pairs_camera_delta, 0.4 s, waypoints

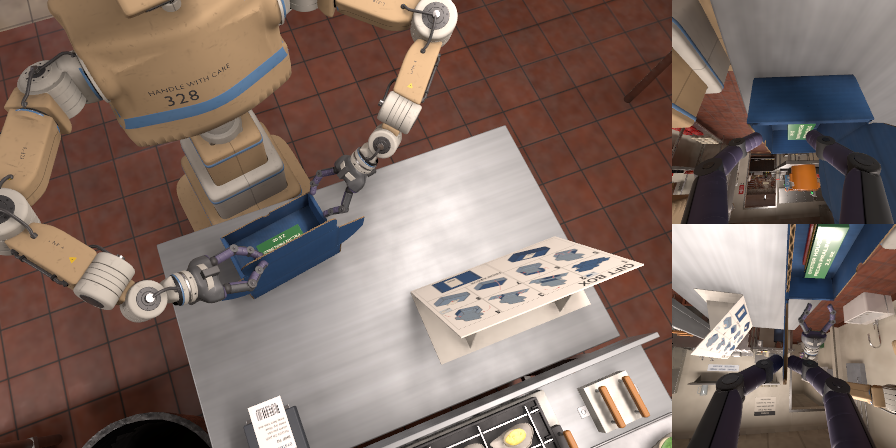R -155 76 998, 74 -24 62, -49 -83 26, 3, tips 0 -9 146, 0 10 147. L -38 -56 1237, -63 56 55, 50 82 -26, 50, tips 0 34 146, 0 -33 147. Base. Camera 2081, 1 -32 -95

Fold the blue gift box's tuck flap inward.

R: position x=+0 y=+0 z=+2 grip=-3 thumb thumb_x=+0 thumb_y=+13 thumb_z=-6 index index_x=+0 index_y=-19 index_z=-9 | L: position x=-2 y=+6 z=+15 rotation rx=+0.0 ry=+0.0 rz=-0.1 thumb thumb_x=+0 thumb_y=+0 thumb_z=+0 index index_x=+0 index_y=+0 index_z=+0 | base forward=+0 left=+0 turn_left=+0.0
